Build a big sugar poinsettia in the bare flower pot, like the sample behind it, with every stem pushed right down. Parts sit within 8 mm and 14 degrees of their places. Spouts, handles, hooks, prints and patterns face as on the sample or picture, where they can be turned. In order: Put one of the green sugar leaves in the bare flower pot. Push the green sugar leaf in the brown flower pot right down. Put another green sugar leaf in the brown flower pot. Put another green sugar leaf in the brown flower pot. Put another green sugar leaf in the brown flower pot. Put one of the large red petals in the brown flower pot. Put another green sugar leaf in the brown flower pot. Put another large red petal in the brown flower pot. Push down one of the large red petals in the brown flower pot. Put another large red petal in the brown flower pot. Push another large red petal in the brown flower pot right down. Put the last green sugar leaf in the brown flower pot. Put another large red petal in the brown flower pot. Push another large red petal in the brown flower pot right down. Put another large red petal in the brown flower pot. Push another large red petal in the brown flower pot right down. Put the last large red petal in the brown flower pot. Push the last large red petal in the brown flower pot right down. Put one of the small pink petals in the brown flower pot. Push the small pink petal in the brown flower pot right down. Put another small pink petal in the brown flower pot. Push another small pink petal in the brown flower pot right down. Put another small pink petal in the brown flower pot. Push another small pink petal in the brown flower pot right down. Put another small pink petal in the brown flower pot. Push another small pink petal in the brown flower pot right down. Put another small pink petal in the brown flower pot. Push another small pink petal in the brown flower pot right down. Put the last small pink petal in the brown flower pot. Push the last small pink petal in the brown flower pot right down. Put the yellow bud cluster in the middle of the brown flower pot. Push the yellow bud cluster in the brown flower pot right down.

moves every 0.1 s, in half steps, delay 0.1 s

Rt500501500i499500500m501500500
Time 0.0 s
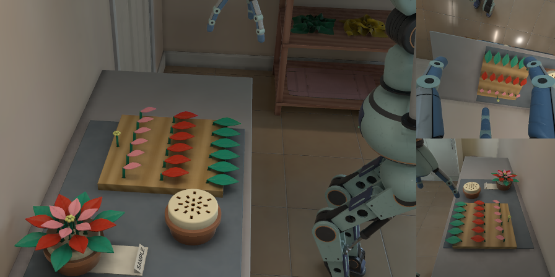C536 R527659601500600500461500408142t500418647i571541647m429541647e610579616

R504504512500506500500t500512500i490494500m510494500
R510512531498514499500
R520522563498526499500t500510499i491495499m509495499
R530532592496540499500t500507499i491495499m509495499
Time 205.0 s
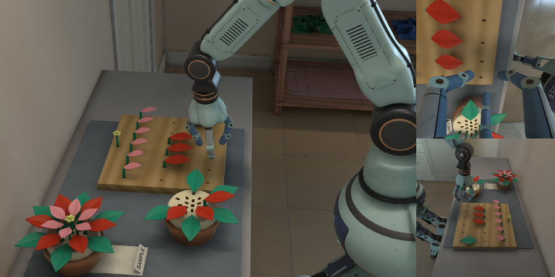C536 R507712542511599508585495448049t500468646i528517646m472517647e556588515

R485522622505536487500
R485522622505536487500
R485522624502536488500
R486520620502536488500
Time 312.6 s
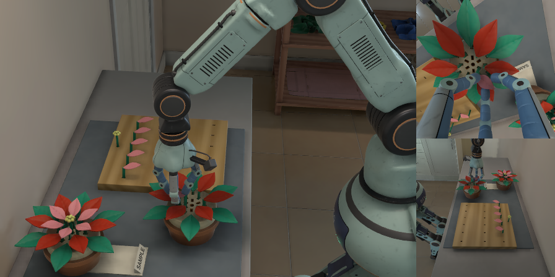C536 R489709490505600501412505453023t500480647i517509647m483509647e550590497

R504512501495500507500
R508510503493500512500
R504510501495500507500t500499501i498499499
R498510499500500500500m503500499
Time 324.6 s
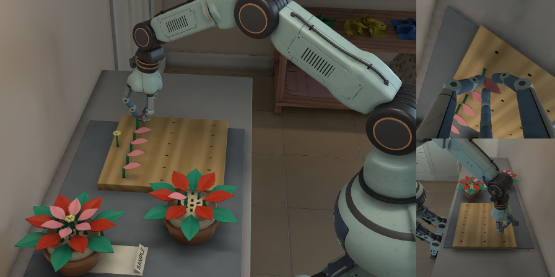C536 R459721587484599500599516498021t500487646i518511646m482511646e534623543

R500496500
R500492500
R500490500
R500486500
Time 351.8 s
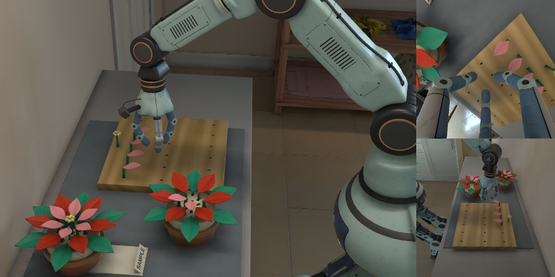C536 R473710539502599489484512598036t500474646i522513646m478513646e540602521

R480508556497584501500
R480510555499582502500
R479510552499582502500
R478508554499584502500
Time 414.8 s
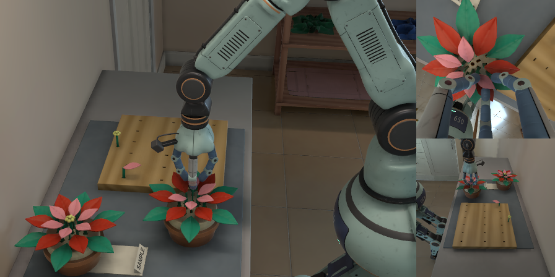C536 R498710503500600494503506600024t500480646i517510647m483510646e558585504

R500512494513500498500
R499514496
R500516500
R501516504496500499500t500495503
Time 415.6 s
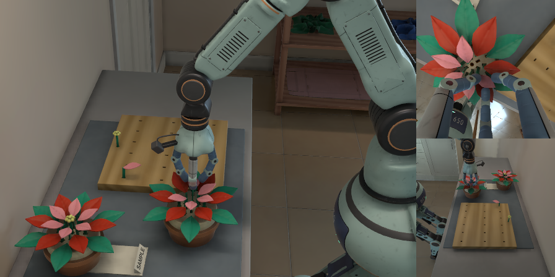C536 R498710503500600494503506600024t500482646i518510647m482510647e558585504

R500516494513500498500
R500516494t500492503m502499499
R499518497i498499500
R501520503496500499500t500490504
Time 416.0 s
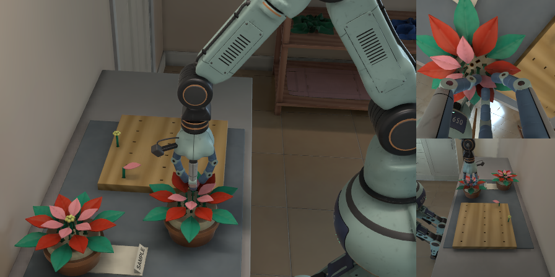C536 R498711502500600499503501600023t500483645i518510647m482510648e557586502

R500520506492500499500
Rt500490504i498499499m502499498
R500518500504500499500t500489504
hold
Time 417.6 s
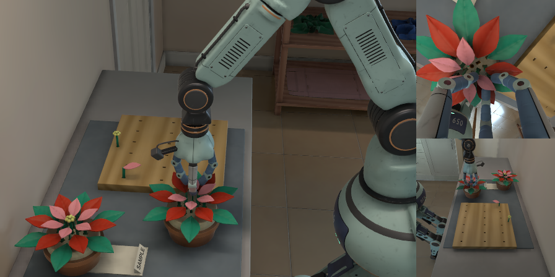C536 R498712502499600500503500600026t500476648i517510647m484510647e557586502

Rt500499501i501500499
Rt500499501
Rt500494500i505502500m495503500
R500506500t500492500i506503500m492504500
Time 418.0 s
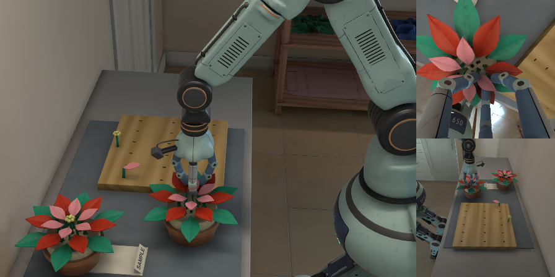C536 R498712502500600499502501600025t500477648i517510646m483510647e557586502

R500502500t500492500m494504500
R499498502t500493501m497502500
R499494502
R501486503t500498500
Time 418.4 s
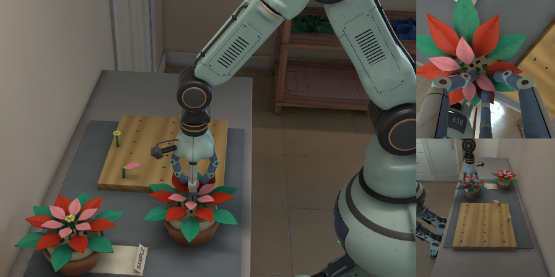C536 R498712502500600500503500600039t500470647i522513646m477513647e557586502

R501482503t500503499
R499488502t500505499
hold
R500500500
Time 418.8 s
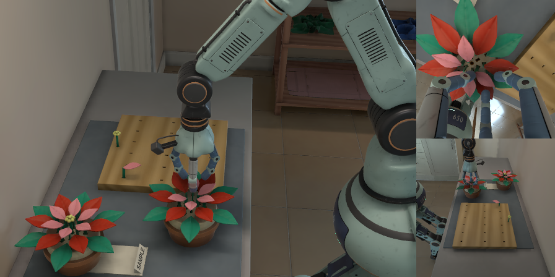C536 R498709502500600500503500600039t500471647i523513646m477513647e559585502

hold
R500496500
R497480501500502500500
R492466505500508500500
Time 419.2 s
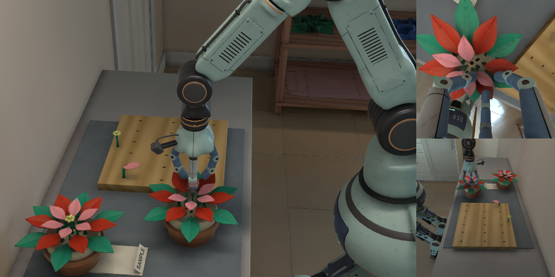C536 R498708503500600500503500600037t500473647i523513646m477513647e559585502

R474474520497530501500
R455490537493554502500
R440504548493566502500
R437512550493570502500
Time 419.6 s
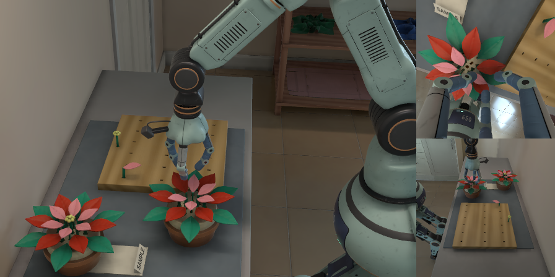C536 R492703507499600498525502597037t500473647i523513646m477513647e558585504

R437518550494572504500
R437520550495572507500
R437522550495572507500
R437524550497572508500
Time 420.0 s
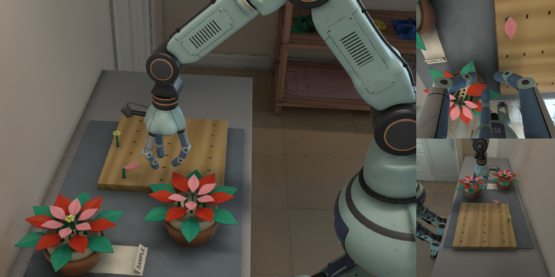C536 R478707517495600494571507570037t500473647i523513646m477513647e549592509

R437526550497572508500
R441526547499568508500
R447524540499562508500
R454522534500552506500
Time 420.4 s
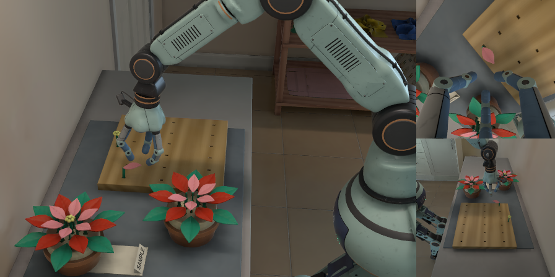C536 R464712527488599497596512524037t500473647i523513646m477513647e540600514

R468520524501536504500
R480518514501524504500
R491512507501512503500
hold
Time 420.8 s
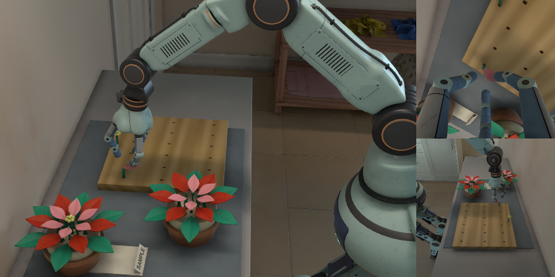C536 R456716533484599500599516495037t500473647i523513646m477513647e536606516

hold
hold
R500510500500496500500
R499522502500494500500
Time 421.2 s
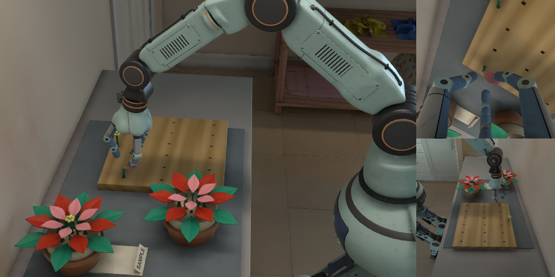C536 R456717533484599501598516494037t500473647i523513646m477513647e535606516

R497528501
R497526501
R497518501
R497512501
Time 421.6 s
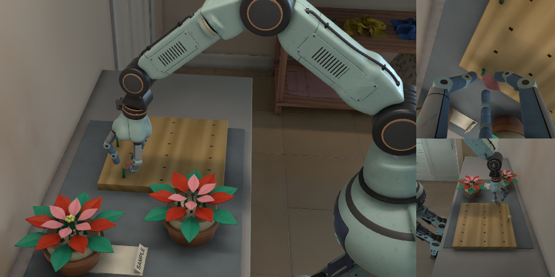C536 R455723534484599501599516496037t500473647i523513646m477513647e533609516

hold
R498502499
hold
hold
hold
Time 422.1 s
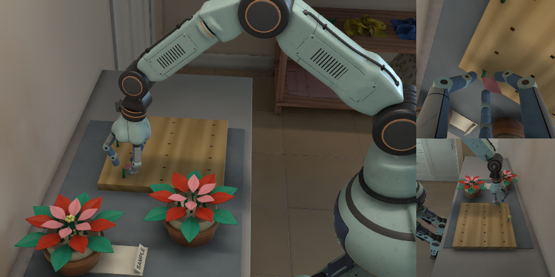C536 R455724534484599501599516496037t500473647i523513646m477513647e532610517

hold
R501500498
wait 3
Rt500502501i498499501m502499501
hold
Rt500502501
Rt500503501i497498500m503498500
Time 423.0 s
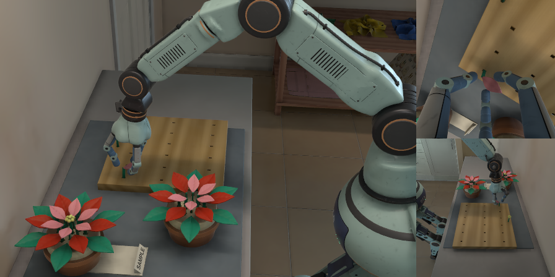C536 R455724534484599501599516496035t500475648i522512647m478513647e532610517

Ri497498499m503498499
Rt500503500
Rt500503501i497499499m504498499
Ri496499499m505498499
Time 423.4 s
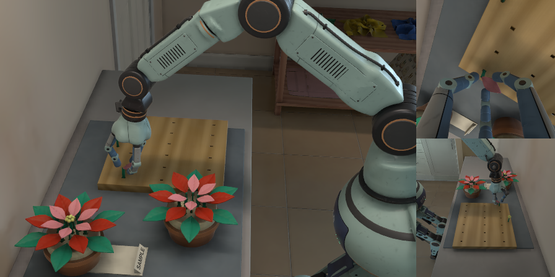C536 R455724534484599501599516496029t500478648i520511647m480511647e532610517

Rt500503500m505498498
Rt500505499i495500499m504499498
Rt500505499
Rt500505499i494500498m504501499
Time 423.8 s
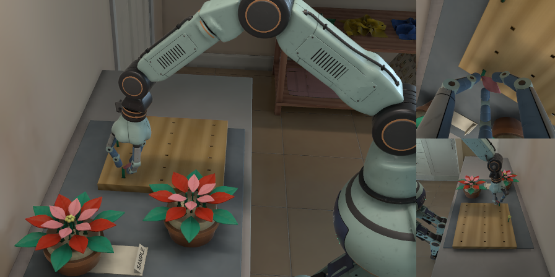C536 R455724534484599501599516496025t500482649i519511647m482510647e532610517

hold
hold
hold
R499498502
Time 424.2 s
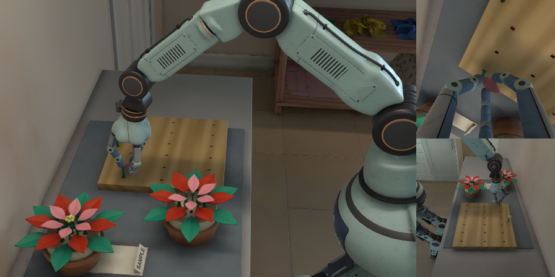C536 R455724534484599501599516496022t500486648i518511647m481511647e532610517

R499496502
R500494500
R500492500
R500492500
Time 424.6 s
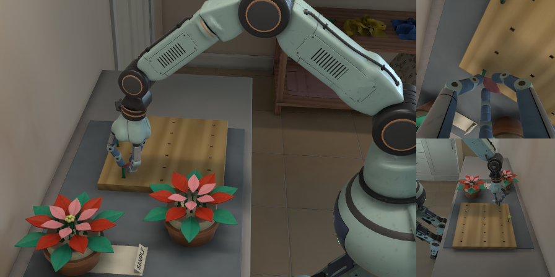C536 R455723534484599501599516496022t500486648i518511647m482511647e533610517

R500492500
R500492500
hold
R500498500
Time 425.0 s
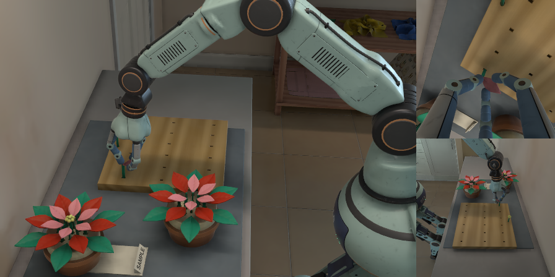C536 R455721534484599501599516496022t500486648i518511647m482511647e533609516

hold
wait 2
R500498500
R500496500
R500492500
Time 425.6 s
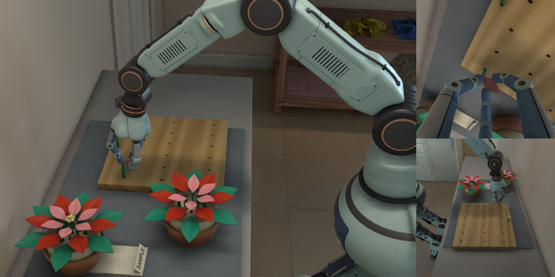C536 R455721534484599501599516496022t500486648i518511647m482511647e533609516

R500488500
R500486500
R500480500500498500500
R503466497500492500500
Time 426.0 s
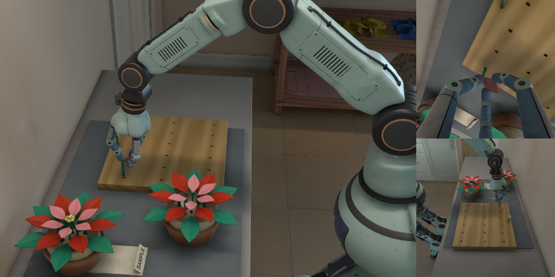C536 R455718534484599501599516496022t500486648i518511647m482511647e534608516

R509452493500484500500
R521454484500462500500
R532462476500438500500
R539468469500426500500
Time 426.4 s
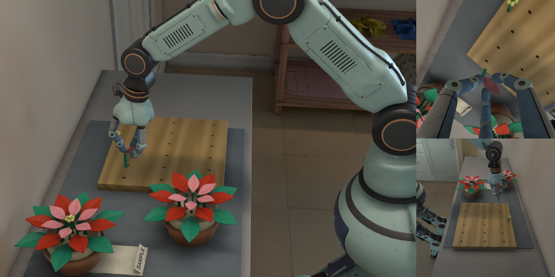C536 R458709531484599497597517517022t500486648i518511646m482511647e539602515

R539468468500422500500
R538470467500422500500
R536470466499422497500
R536472466499422497500
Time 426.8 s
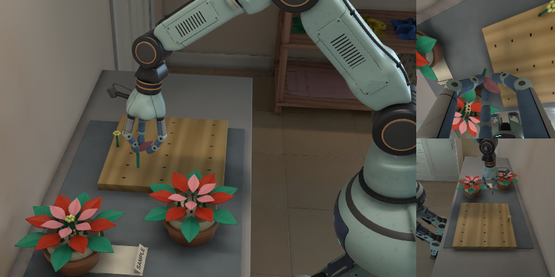C536 R467702524488599489571517568022t500486648i518511646m482511647e545595513

R534472465500422500500
R534470464500422500500
R534470464498424499500
R533474463498424499500
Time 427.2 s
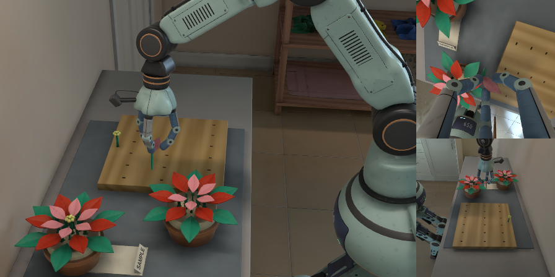C536 R475696516496599484522517596022t500486648i518511646m482511647e550591511

R532478458501420498500
R533486457501422498500
R533496457499422497500
R533508457498422499500
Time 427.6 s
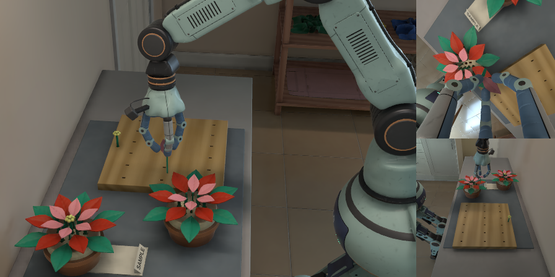C536 R483692507506599484465517592022t500486648i518511646m482511647e554588507

R533518457500424500500
R530530460500434500500
R524538468499448497500
R516540480499466497500
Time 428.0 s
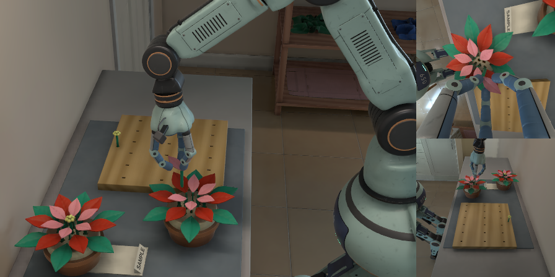C536 R490697499513599489423517562022t500486648i518511646m482511647e554587504

R508534490500482500500
R504520495
R503506499500498500500
hold
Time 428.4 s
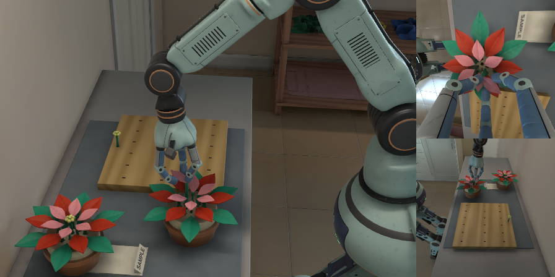C536 R492702497515598491416517552022t500486648i518511646m482511647e552589502

R500500500
R498502499
R496512499
R496520499499498502500
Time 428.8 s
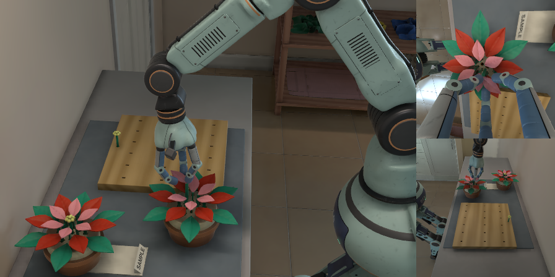C536 R492703497515598491416518551022t500486648i518511646m482511647e552589502

R497518501
R499510502
R502506501502496501500
R503504499503494503500
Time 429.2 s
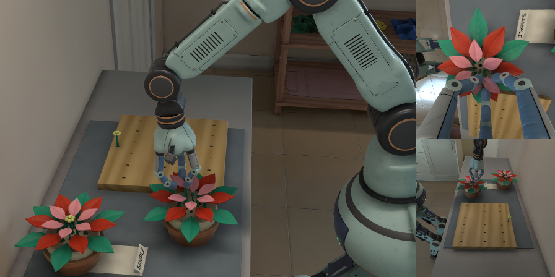C536 R491706497514599491415517550022t500486648i518511646m482511647e550591502

R501504496507494511500
R503502497508496518500
R503500497506498513500
R503500499502498505500
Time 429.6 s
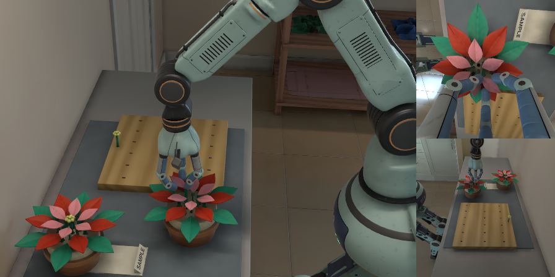C536 R492707496506600496412507548022t500486648i518511646m482511647e553588501

hold
hold
R499502502504502506500
R497506501509502512500
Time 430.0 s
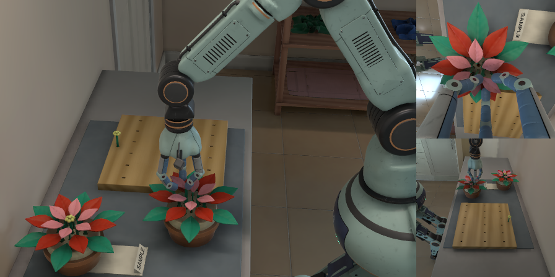C536 R492707496504600497412505547022t500486648i518511646m482511647e554588501

R501508498510500514500
R503510497510500514500t500504499
R503512497507500511500t500501500
R503510499504500506500
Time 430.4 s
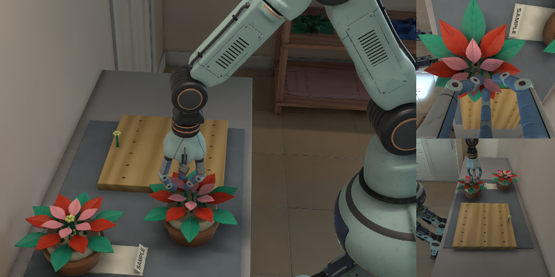C536 R492708496494600504412493548021t500489646i518512647m481512647e557586500

R500510500t500497501
Rt500496502i496499498
Rt500495503i498499500m503498499
hold
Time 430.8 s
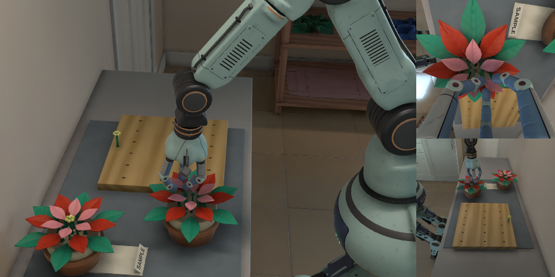C536 R492708496493600505413491548019t500491645i517512646m481512647e558585499

R500506500t500496502m502499499
R500500500t500499501i499500500m501500500
R500492500t500500499i500501499m499501500
R499490502499500497500t500498499i502502499m497503500
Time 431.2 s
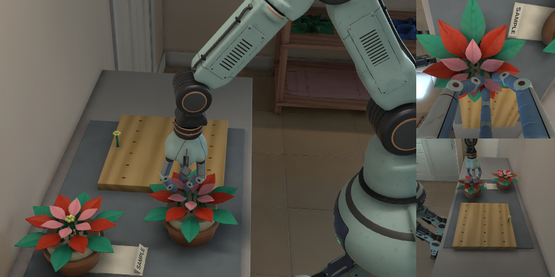C536 R492708496493600505413491548020t500490646i518511647m481512647e558585499

R494490504498502495500t500495499i504503499m496504500
R488494509493504491500t500488501i505502500m497502500
R483496511490504486500t500489501i501500500m501498499
R481500512489504483500t500492501i499498501
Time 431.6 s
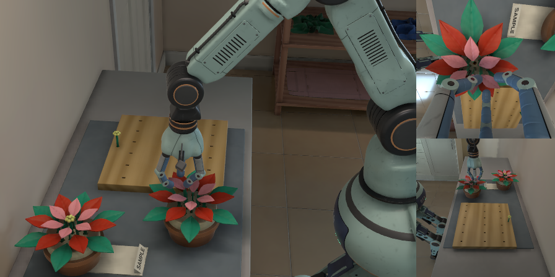C536 R490706497498600501413498550031t500482646i522514646m478515647e557586500

R483502513488504485500i498498500
R485502512491504488500m501499500
R488502509495504492500
R494502504498502495500
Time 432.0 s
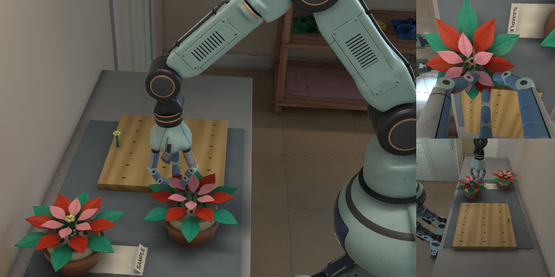C536 R487706499508599494415510552031t500477647i520512646m480512646e551590502

R499502502499500497500
R500500500
hold
Rt500503500i497498500m503498500
R501504498501500503500t500505498i494496497m506496497
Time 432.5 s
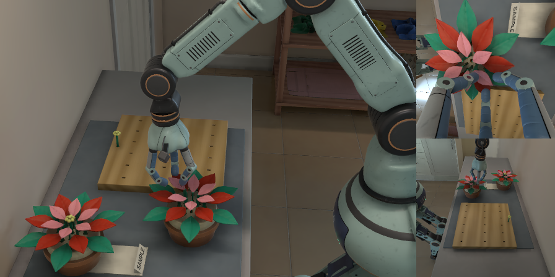C536 R487706500510599493415512552031t500477647i520512646m480512647e549592503

R501506498503500503500t500503500i497498500m503498500
R503504497t500506498i493496497m508495497
R503504497t500500501i501500502m499500502
R503504497t500505499i494497498m506497498
